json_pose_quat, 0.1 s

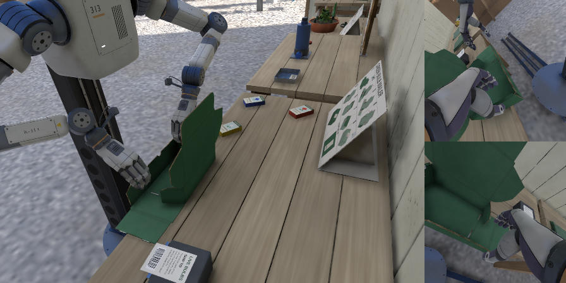R 268 -212 118, 1 8 -100, 100 -3 1, 80, tips 15 -1 124, 21 94 125, 4 94 126, -13 95 122, -27 94 108. L 286 58 102, 0 0 -100, 0 100 0, 49, tips 15 -15 124, 21 -79 125, 4 -79 125, -13 -79 121, -28 -82 110. Base. Camera 793 -682 688, -38 72 -58, 91 41 -7
{"right": {"position": [0.268, -0.212, 0.118], "rotation": [0.024, -0.717, -0.695, -0.033], "gripper": 0.080, "thumb": [0.015, -0.001, 0.124], "index": [0.021, 0.094, 0.125], "middle": [0.004, 0.094, 0.126], "ring": [-0.013, 0.095, 0.122], "little": [-0.027, 0.094, 0.108]}, "left": {"position": [0.286, 0.058, 0.102], "rotation": [0.002, 0.000, 1.000, 0.000], "gripper": 0.049, "thumb": [0.015, -0.015, 0.124], "index": [0.021, -0.079, 0.125], "middle": [0.004, -0.079, 0.125], "ring": [-0.013, -0.079, 0.121], "little": [-0.028, -0.082, 0.110]}, "base": [0.000, 0.000, 0.000]}

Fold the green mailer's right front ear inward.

{"right": {"position": [0.258, -0.234, 0.090], "rotation": [0.030, -0.795, -0.604, -0.039], "gripper": 0.079, "ring": [-0.013, 0.094, 0.122], "little": [-0.028, 0.096, 0.107]}, "left": {"position": [0.318, 0.011, 0.099], "rotation": [0.001, -0.008, 1.000, 0.006], "gripper": 0.050, "middle": [0.004, -0.079, 0.126], "ring": [-0.013, -0.080, 0.121], "little": [-0.027, -0.082, 0.109]}}
